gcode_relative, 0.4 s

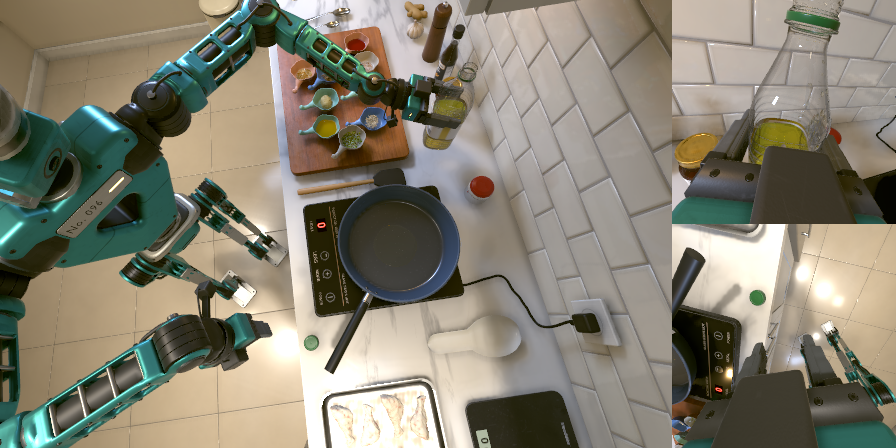R 477 -27 166, 15 7 -99, -37 -92 -12, 52. L 527 668 169, 88 45 -17, 45 -89 -3, 78. Camera 615 127 812, -22 20 -96, 80 60 -6

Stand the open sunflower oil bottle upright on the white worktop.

T1 G91 G1 X0.0 Y0.1 Z0.0
T2 G91 G1 X-2.2 Y5.6 Z-21.0 A-1.3 B-0.5 C0.2 S62.0
